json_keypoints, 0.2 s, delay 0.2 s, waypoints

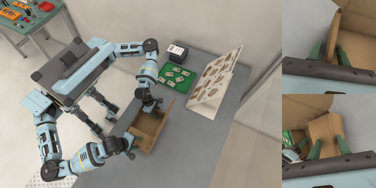R 600 -91 909, 29 51 -81, 9 -86 -51, 45. L 586 144 844, 48 4 -88, 9 -100 0, 42. Base. Camera 814 -254 1864, -34 39 -86, 82 56 -7
{"right": {"points": [565.8, -152.3, 1006.3, 597.4, -63.3, 925.4, 603.2, -118.9, 892.6]}, "left": {"points": [528.5, 138.3, 949.1, 588.6, 112.6, 843.7, 582.8, 174.7, 843.7]}, "base": [0.0, 0.0, 0.000]}

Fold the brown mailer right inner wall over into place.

{"right": {"points": [564.4, -112.6, 1004.6, 597.8, -50.9, 902.1, 604.0, -113.3, 886.8]}, "left": {"points": [529.2, 138.1, 939.8, 590.5, 113.6, 834.8, 584.4, 175.7, 835.3]}, "base": [-0.5, 0.4, 0.000]}
